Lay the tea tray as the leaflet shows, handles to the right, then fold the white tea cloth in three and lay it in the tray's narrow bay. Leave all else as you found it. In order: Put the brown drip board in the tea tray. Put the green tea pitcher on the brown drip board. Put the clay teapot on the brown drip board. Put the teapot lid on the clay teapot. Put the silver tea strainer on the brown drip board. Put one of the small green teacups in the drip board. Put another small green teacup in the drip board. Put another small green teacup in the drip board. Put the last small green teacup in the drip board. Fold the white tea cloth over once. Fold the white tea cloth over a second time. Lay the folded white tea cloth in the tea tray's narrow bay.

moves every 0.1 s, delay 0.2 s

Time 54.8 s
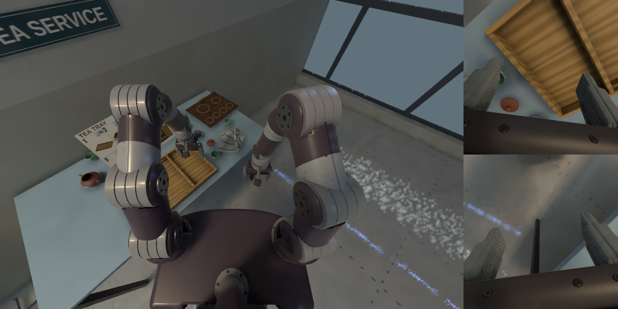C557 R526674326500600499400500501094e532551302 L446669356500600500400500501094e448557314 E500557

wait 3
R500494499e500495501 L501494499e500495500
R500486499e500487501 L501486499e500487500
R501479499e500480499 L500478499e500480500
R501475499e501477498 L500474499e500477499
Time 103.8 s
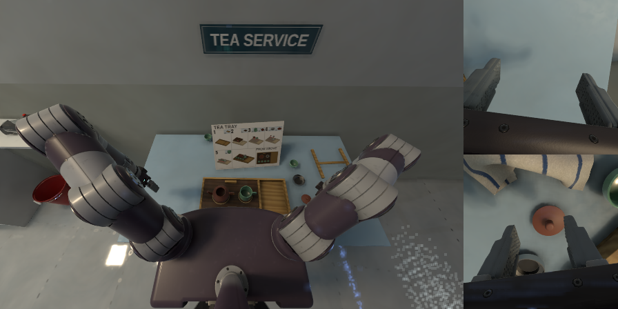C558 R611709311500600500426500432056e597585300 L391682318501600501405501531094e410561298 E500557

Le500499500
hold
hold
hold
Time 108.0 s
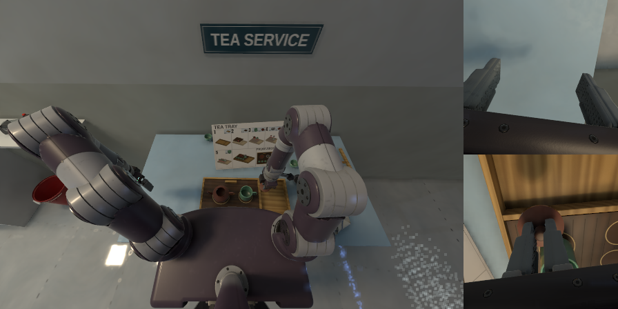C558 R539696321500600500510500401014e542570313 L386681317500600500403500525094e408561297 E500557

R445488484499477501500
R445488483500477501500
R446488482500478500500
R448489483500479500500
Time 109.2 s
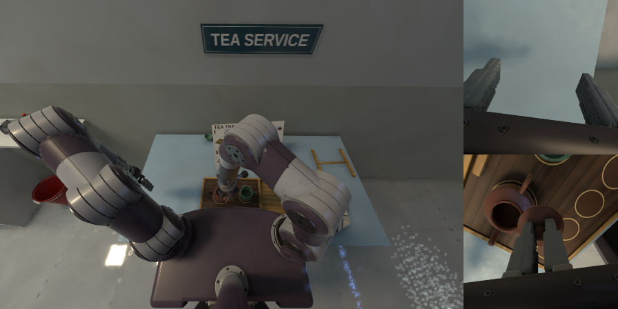C558 R493688307500600500569500427014e507563294 L387681317500600500403500525094e408561298 E500557

R502499500
hold
R502500499
hold
hold
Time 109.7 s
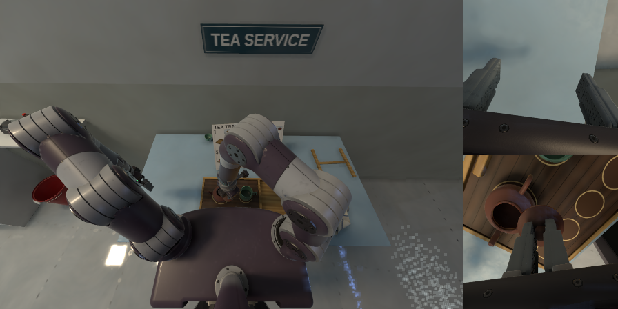C558 R494688307500600500569500427014e507563294 L387682317500600500403500525094e408561298 E500557

hold
R494501506
R486503514
R481504519
R479505520
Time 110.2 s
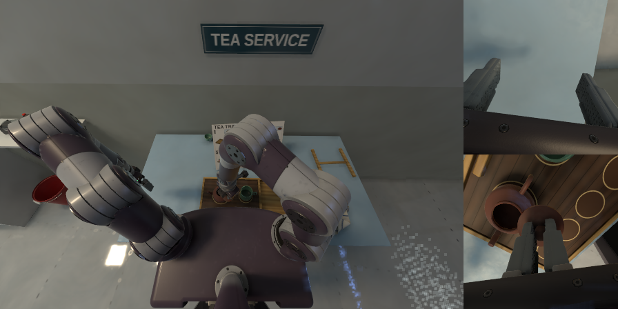C558 R493688309500600500569500428014e507564295 L387681317500600500403500525094e408561298 E500557

R484511515
R490516510
R496518504
R499517501
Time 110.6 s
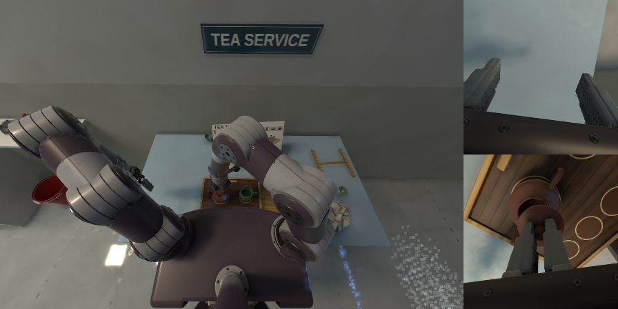C558 R484692316500600500569499428014e503569299 L387682317500600500403500525094e409561297 E500557

R501510499
R501503499
hold
hold
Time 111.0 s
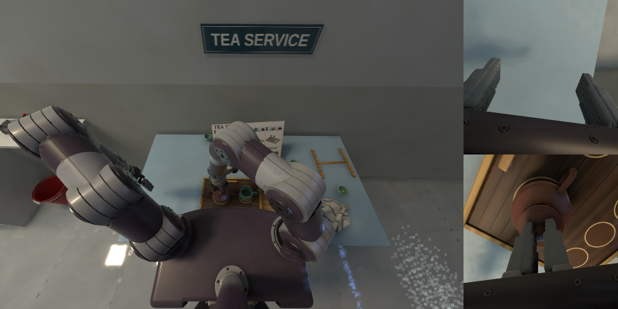C558 R483699318500600500569500428014e500576301 L387682317500600500403500525094e408561297 E500557

R501500499
R501503499
R501505498
R501505498
R501504499
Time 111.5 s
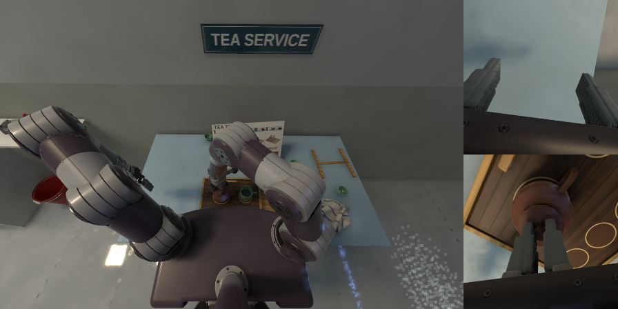C558 R483700318500600500569500428014e500576302 L387682317500600500403500525094e408561298 E500557

R501503499
hold
R501501499500500500517
hold
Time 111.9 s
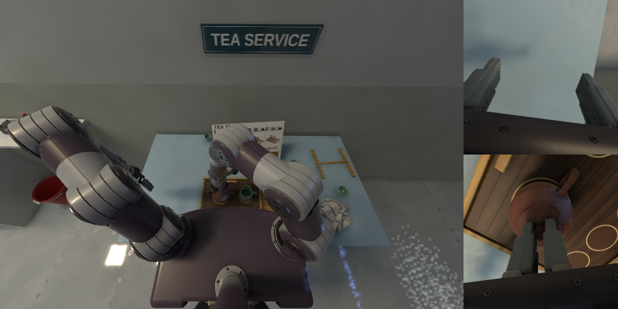C558 R483702318500600500569500428014e499578302 L387682317500600500403500525094e408561298 E500557

hold
hold
hold
hold
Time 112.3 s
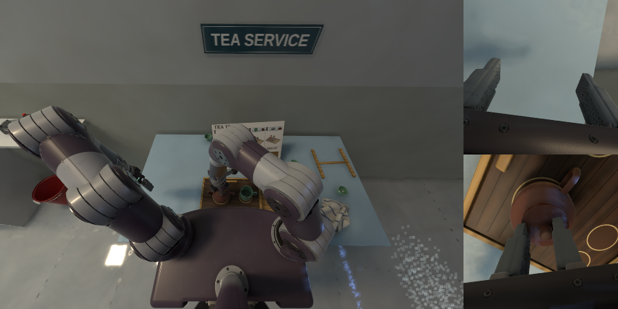C558 R483702318500600500569500428030e499578302 L387682317500600500403500525094e409561298 E500557

R502489498
R506478499500501500507
R524479504500506500500
R545489507500512500507
R557497510500516500500
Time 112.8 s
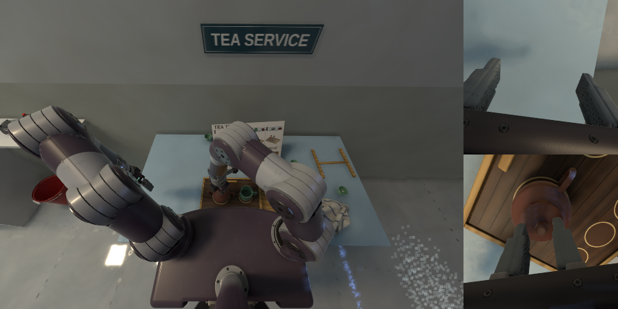C558 R484697318500600500568500427037e501574301 L387682317500600500403500525094e409561297 E500557

R561501510500517500506
R561502510500517499500
R561502510500517499507
R561502510500517499500
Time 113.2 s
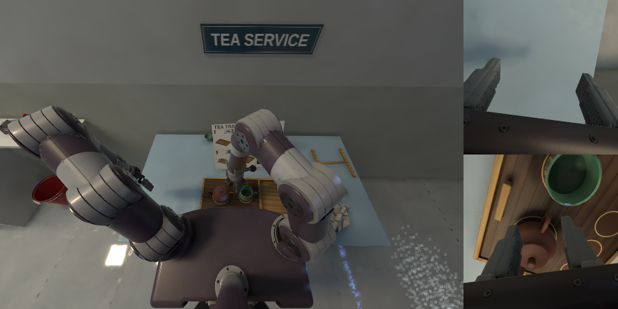C558 R505695322499600500552501415050e515570307 L387681317500600500403500525094e408561297 E500557

R562502510500517499506
R562502510500517499500
R562502510500517500506e549504504 Le499500500
R562502510500517500500
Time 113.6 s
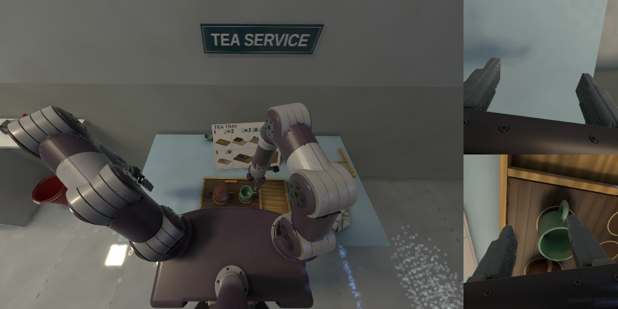C558 R530696326499600500529500404063e533570314 L387682317500600500403500525094e408561297 E500557

R563502510501517499507
R562502509500517498500
R562502509500517498506
R562502510500517499500
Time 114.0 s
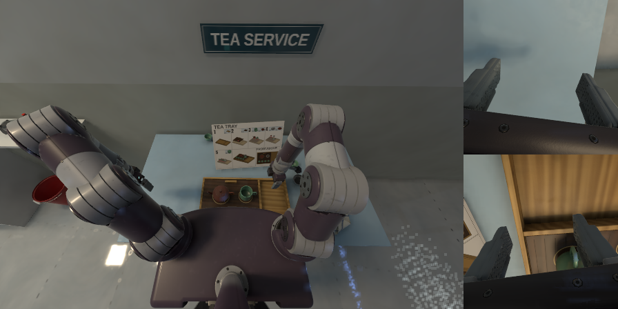C558 R559697332498600500501500400076e558572315 L386681317500600500403500525094e408561298 E500557

R562502510500517499507
R562502509500517498500
R561503509500518498505
R557508509500518499500
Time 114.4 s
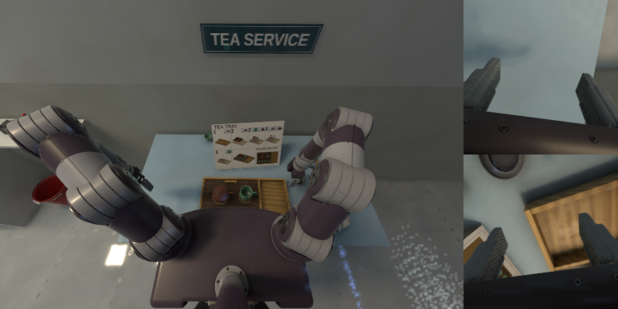C558 R581698335498600500480499402089e571575314 L386681317500600500403500525094e408561297 E500557

R550515508500518499500
R531522505500515499500
R512525501501510499500
R502516499501505498500
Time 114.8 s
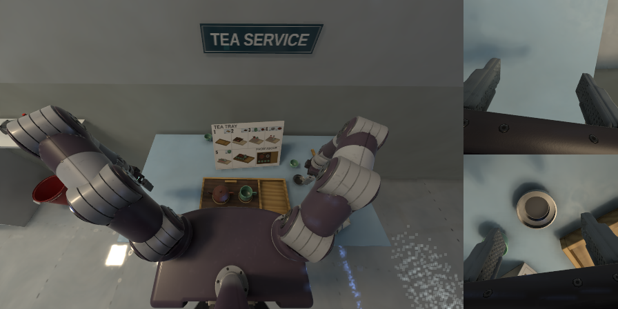C558 R604702340498600500455499411094e585583313 L386681317500600500403500525094e407561298 E500557

R500505499
hold
hold
R495509500
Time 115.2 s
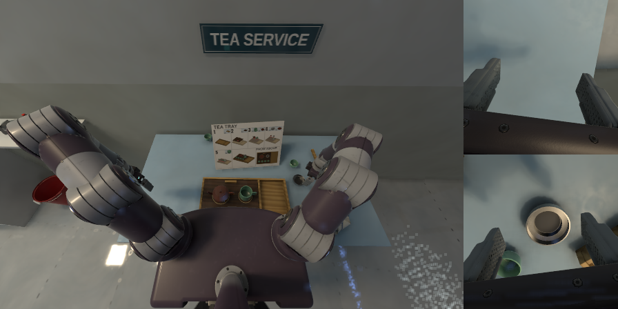C558 R607709340500600500447500415094e587590314 L386681317500600500403500525094e407561297 E500557

R489519502
R486526503
R486529503
R490528503
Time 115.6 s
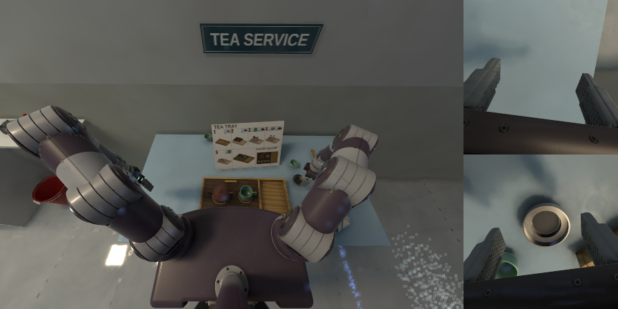C558 R605713341500600500447500415094e586593316 L386681317500600500403500525094e407561298 E500557

R494523502
R497513500
hold
hold
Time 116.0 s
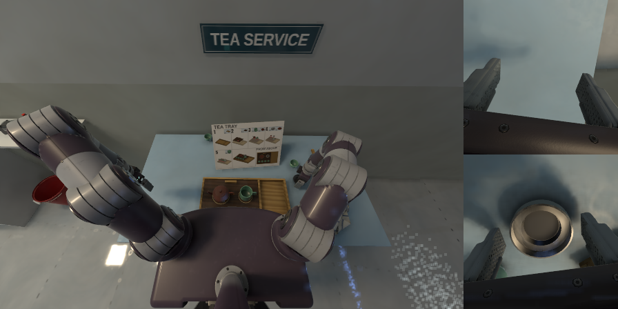C558 R601725342500600500447500415094e585604319 L386681317500600500403500525094e408561297 E500557

hold
hold
R500499500500501500468
hold
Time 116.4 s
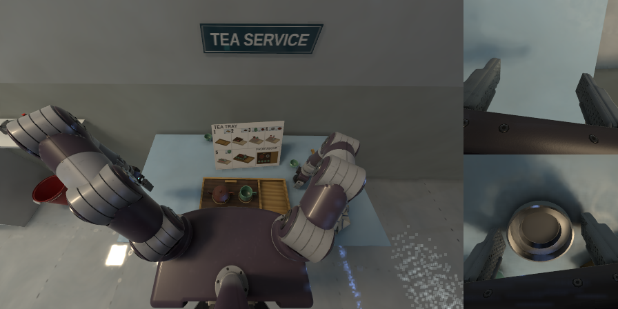C558 R600726342500600500447500415094e585604319 L386681317500600500403500525094e408561297 E500557

hold
hold
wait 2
R500487499
R499474499
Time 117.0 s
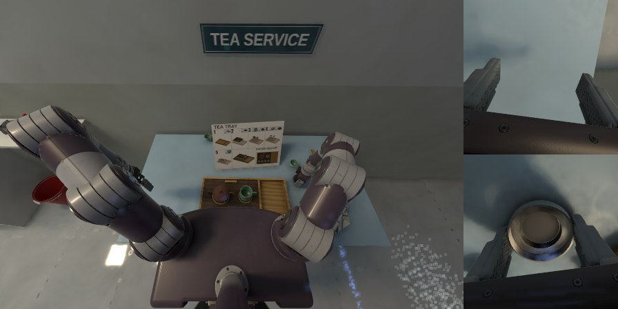C558 R600726342500600500446500416073e585604319 L386681317500600500403500525094e408561297 E500557

R496464498500498501500
R490460498500496501500
R474465497499491500500
R458474494499486500500
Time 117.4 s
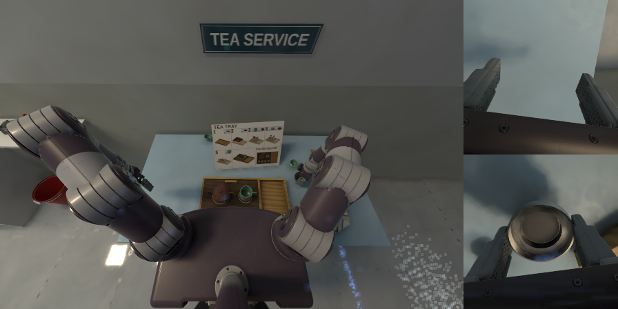C558 R599714342500600501448501415073e583596318 L386681317500600500403500525094e407561297 E500557

R448482493500483501500
R443486493499481501500
R442487493499481501500
R442487493500481501500
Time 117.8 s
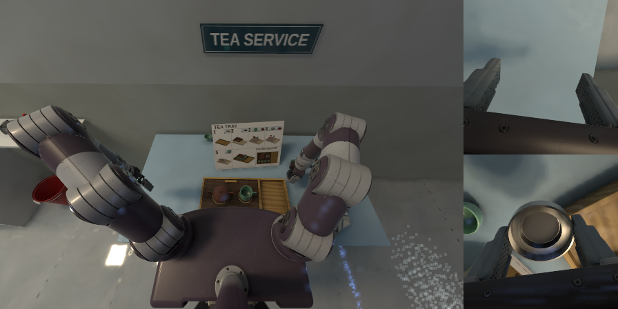C558 R578703340501600500470500405073e569580318 L386681317500600500403500525094e408561297 E500557

R442487492500481501500
R443487492500481501500
R443488492499480501500
R442488492499480501500
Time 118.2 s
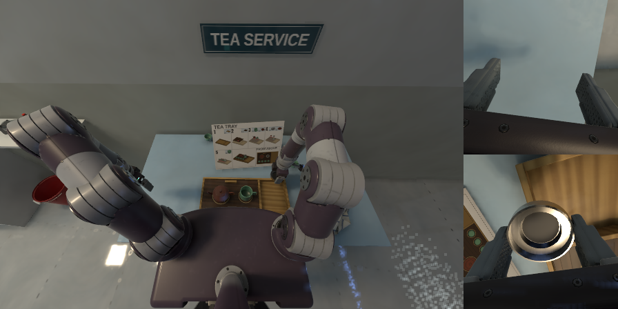C558 R557699338501600500494501400073e555575318 L386681317500600500403500525094e408561297 E500557

R442487492500481502500
R443487492500481502500
R444487492499481501500
R446488493499482501500
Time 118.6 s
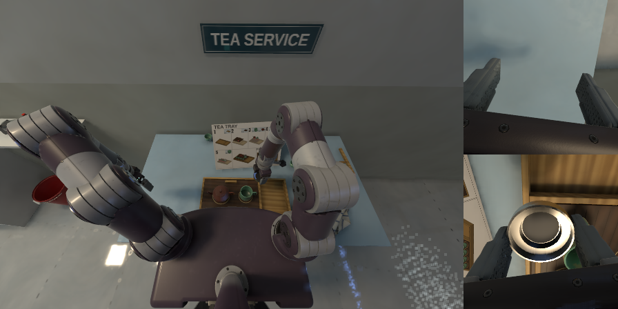C558 R533693335501600501522500403073e538570315 L387681317500600500403500525094e408561297 E500557

R455490494500485502500
R467493495500489502500
R483496497500494501500
hold
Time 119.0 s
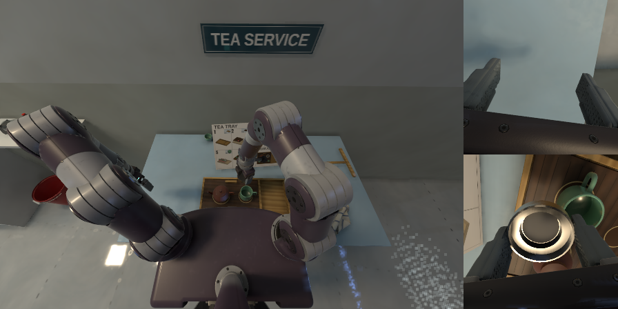C558 R511689333500600500546500411073e522566309 L387681317500600500403500525094e408561298 E500557

hold
hold
R505501490
R511503479
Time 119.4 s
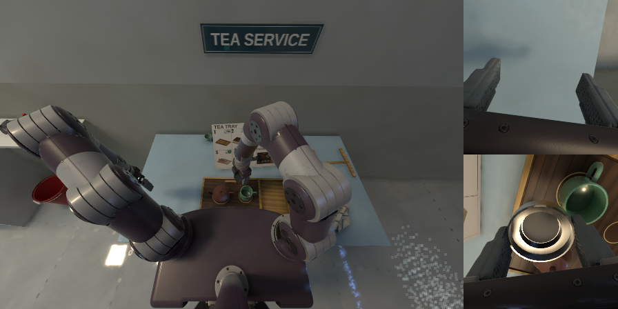C558 R509689332500600500548500412073e520566309 L387681317500600500403500525094e408561297 E500557

R515504472
R516505472
R514509475
R511514480
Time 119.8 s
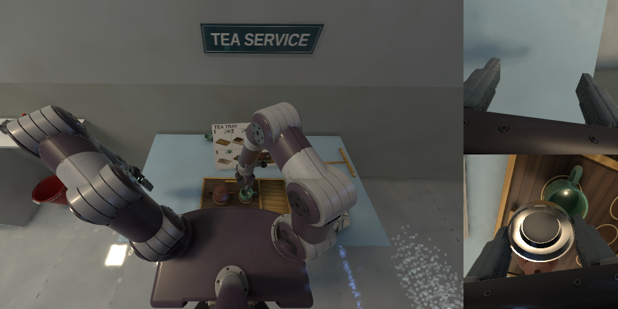C558 R514690322500600501548501412073e522565306 L387681317500600500403500525094e408561298 E500557

R506518489e499516502 Le499500500
R503518496
R501511498
hold
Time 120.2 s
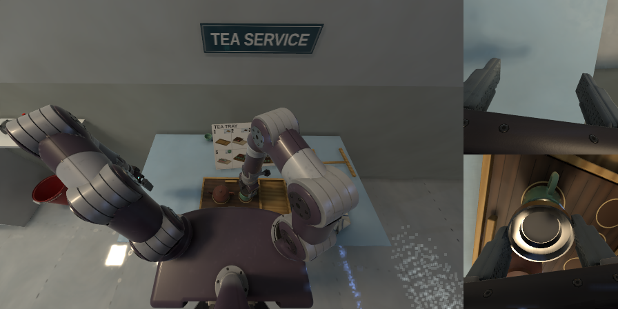C558 R517696317500600500548500412073e522569307 L387681317500600500403500525094e408560298 E500557

hold
hold
R501500499
R501502500
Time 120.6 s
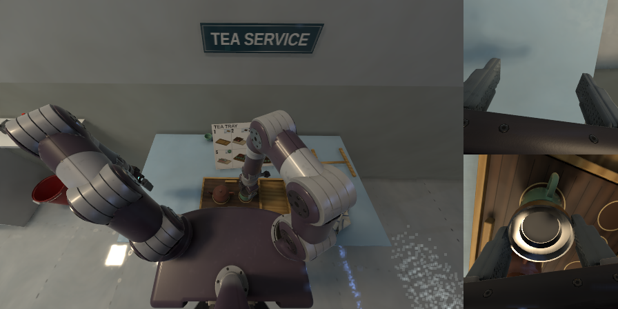C558 R517698317500600500548500412073e521572308 L387681317500600500403500525094e408560298 E500557

R501504500
R502505499
R502505499
R501505499
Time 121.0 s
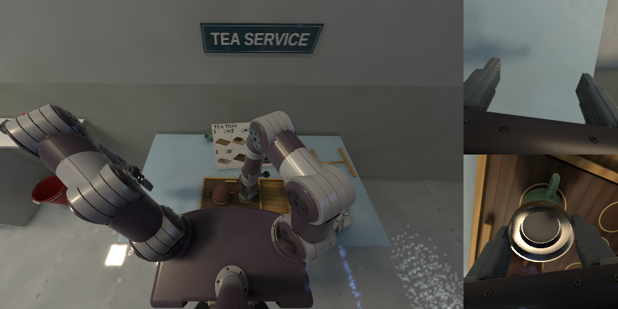C558 R517700317500600500548500412073e521573308 L387681317500600500403500525094e408560298 E500557

R501505499
hold
R501501498500500500516
R501500498
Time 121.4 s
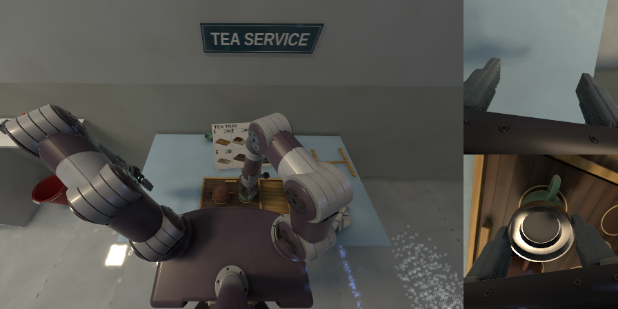C558 R517702317500600500548500412073e521575309 L387681317500600500403500525094e408560298 E500557

hold
hold
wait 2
R501487500 L502500511500503500500
R503474499 L502501526500506500495
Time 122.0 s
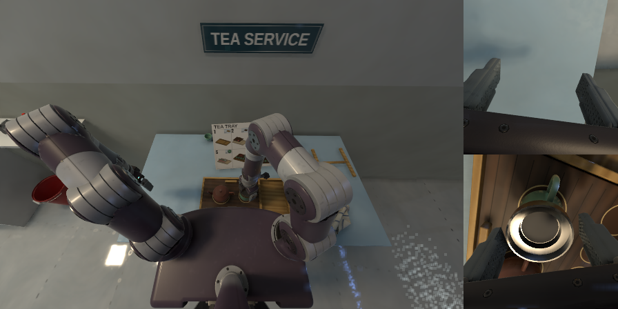C558 R517702317500600500548500412089e521575309 L387681317500600500403500525094e408560298 E500557

R513468499500505500500 L503502541500509500500
R527468500500510500500 L504504551501512500496
R543477500499517500500 L505504556501514500500
R556488499499522500500 L505504558501514500496
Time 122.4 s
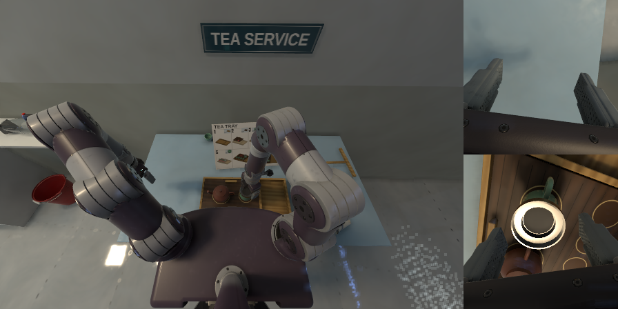C558 R521692317500600501544501410089e525567306 L387682331500600499406501534085e410563304 E500557

R561494499500524500500 L504504558501514500500
R562495498500525500500 L504506558501514501497
R563495497500525499500 L504512556502515501500
R563495498500524499500 L503521550502516500500
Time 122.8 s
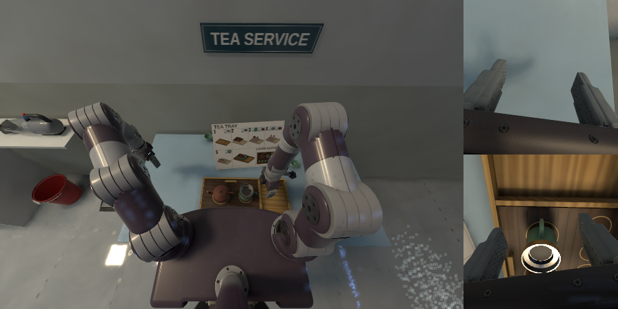C558 R543686317499600500513500401089e541561303 L389684356500600499415501553078e412573316 E500557

R563495497499524499500 L502536533501516500500
R563494498500525498500 L501547516501515500500
R562494497500525498500 L500544505502512500500
R562494497499524499500 L500533500502508500500
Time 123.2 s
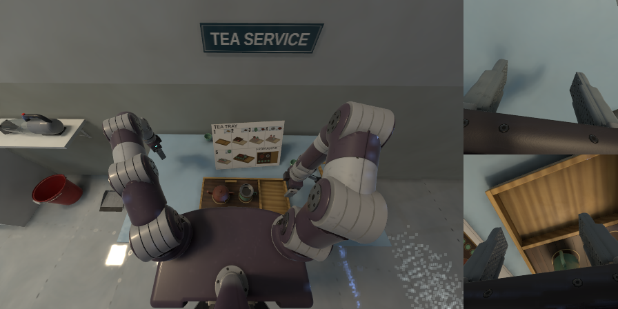C558 R569684317498600500478500403089e560559300 L390696373500600498430501571078e414591326 E500557

R562494496499524499500 L500517498
R560495497499524498500 L500505499501501501500
R549495498499520498500 L500500499
R536496499500514499500
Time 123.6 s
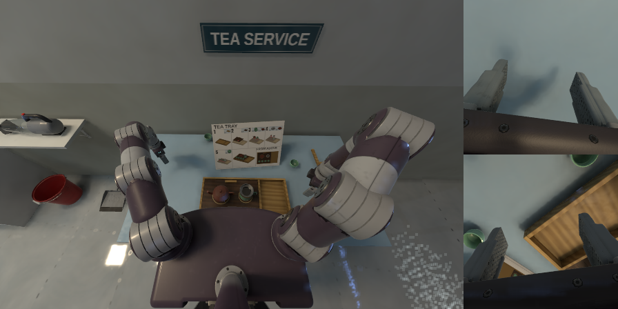C558 R597682316498600500441499419089e578561295 L390708375500600500437500578078e413604329 E500557

R519498499500507499500
R507499499
hold
R500499499500501499500
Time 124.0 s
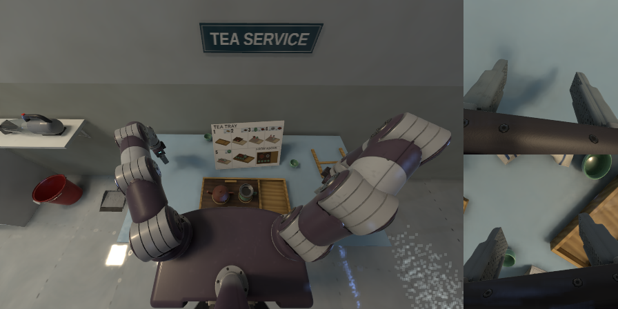C558 R606681316499600500431499427089e582562293 L389708374500600500437500578078e413604329 E500557

hold
hold
B500500499
B502502492
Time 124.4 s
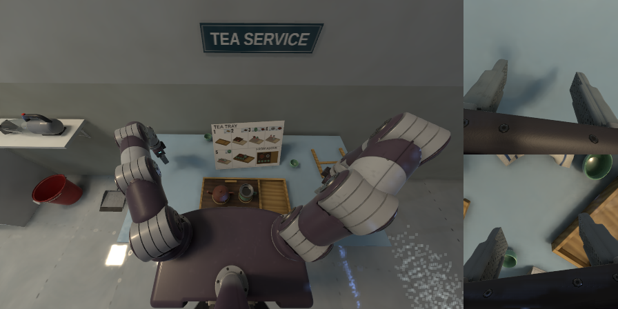C558 R607681316500600500431500428089e583562294 L390708374500600500437500578078e413604329 E500557

B505505478
B509508463
B512510450
B515512439
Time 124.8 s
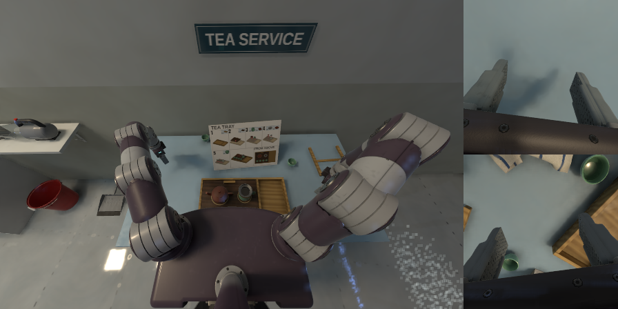C558 R607681316500600500431500428089e582562295 L389708375500600500437500578078e412604328 E500557

R500499499 B517513432
B517514429
B516514430
B515513435
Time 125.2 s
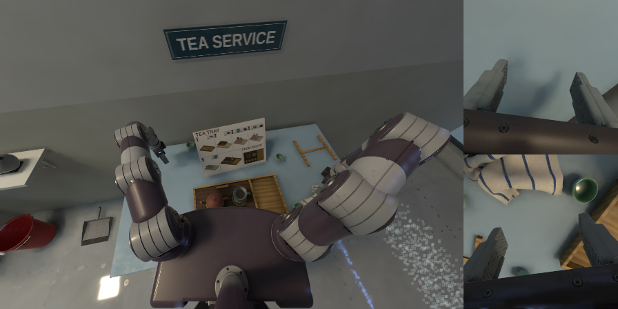C558 R607681316500600500431500428089e583562293 L390708374500600500437500578078e413604328 E500557

B514511443
B511509455
B507506470
B503503486
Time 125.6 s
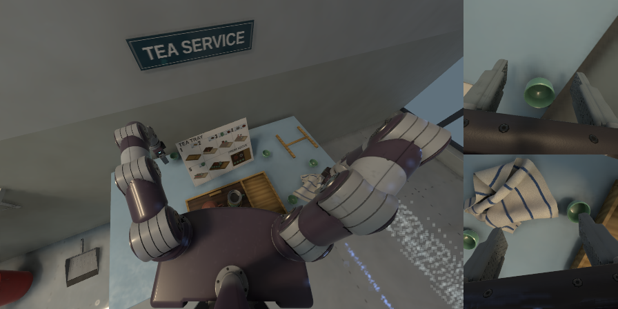C558 R607681316500600500431500428089e582562294 L390708374500600500437500578078e413604326 E500557

hold
hold
hold
hold
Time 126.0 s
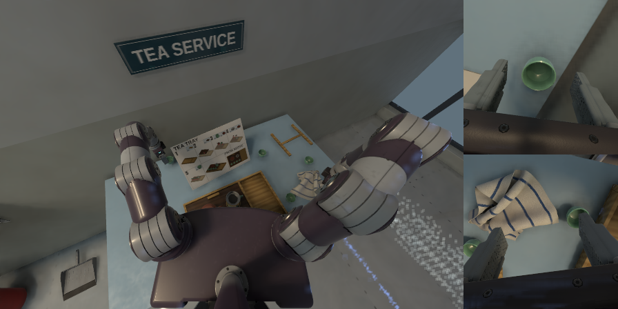C558 R607681316500600500431500428089e582562293 L390708374500600500437500578078e413604328 E500557

L504509505
L509518508
L510525509
L509528509
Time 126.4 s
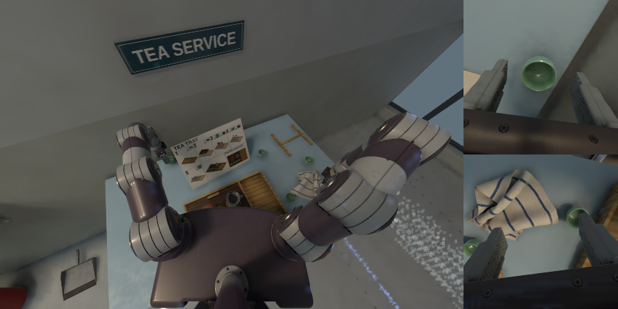C558 R607681316500600500431500428089e582562294 L391711376500600499437500578078e414606329 E500557

L507527506
L504523503
L501514500
hold
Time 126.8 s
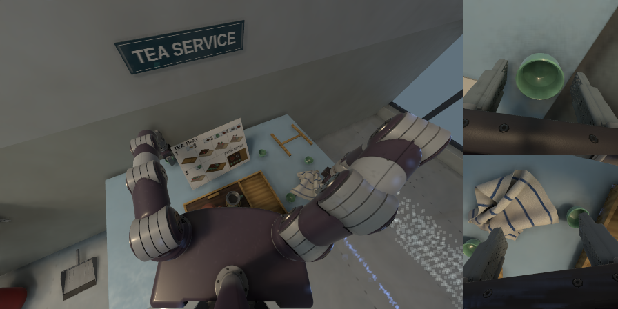C558 R607681316500600500431500428089e582562293 L394722379500600499437501578078e416620330 E500557

hold
hold
hold
L500499500500500500463
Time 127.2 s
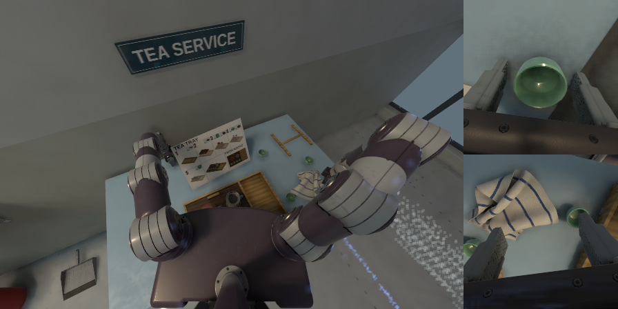C558 R607681316500600500431500428089e582562293 L394725379500600500437500578078e417624330 E500557

hold
hold
hold
hold
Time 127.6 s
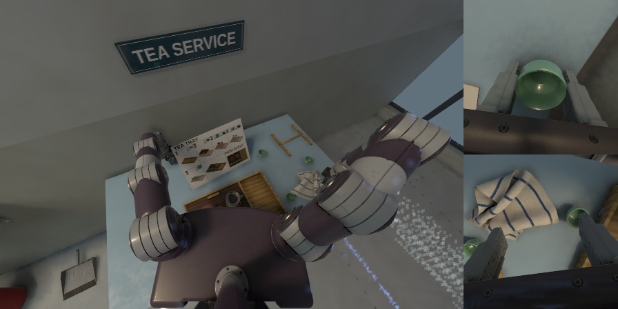C558 R607681316500600500431500428089e582562293 L394725379500600500437500578052e417624330 E500557

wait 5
L501486499
L499472499
L492460495500499500500
L485456487500497499500
L481458475500495499500
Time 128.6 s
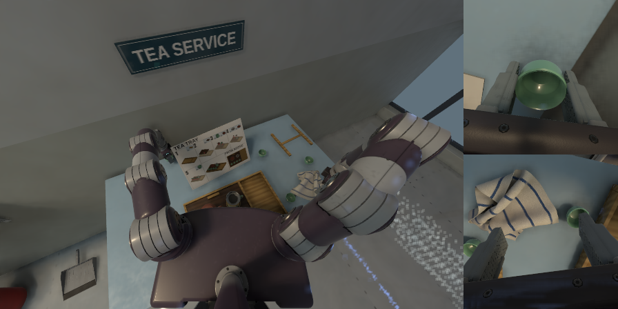C558 R607681316500600500431500428089e582562293 L394718379500600500437500578052e417618330 E500557

L483466463499494500500
L501480454499493500500
L521493449499493500500
L532500446499494500500
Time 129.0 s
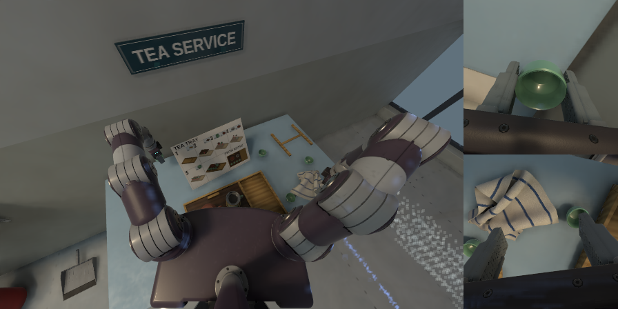C558 R607681316500600500431500428089e583562293 L387702368500600501431499573052e412597326 E500557

L534502446499494499500
L534503447499494499500
L532503449499494499500
L527502458499495499500
